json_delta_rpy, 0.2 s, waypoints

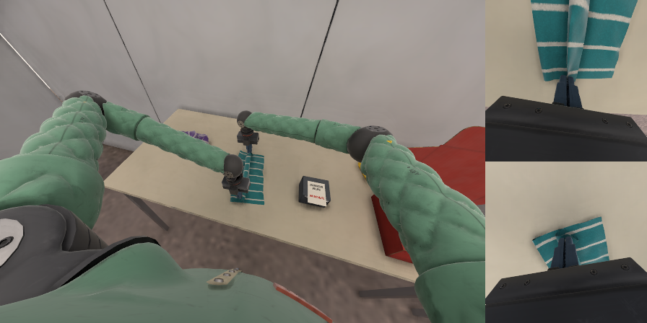R 785 184 43, 0 -13 -99, 0 -99 13, 1. L 490 152 42, 0 -13 -99, 1 -99 13, 2. Base. Head 17 49. Camera 140 28 715, 62 19 -76, 30 -96 0

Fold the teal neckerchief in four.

{"right": {"position": {"x": 2.5, "y": 38.1, "z": 42.4}, "rotation": {"roll": 4.7, "pitch": 0.2, "yaw": 0.0}, "grip": 0.02}, "left": {"position": {"x": 0.0, "y": 44.6, "z": 46.0}, "rotation": {"roll": 4.4, "pitch": -0.1, "yaw": 0.0}, "grip": 0.03}, "base": {"forward": 0.0, "left": 0.6, "turn_left": 0.0}, "head": {"pan": -0.1, "tilt": 0.0}}
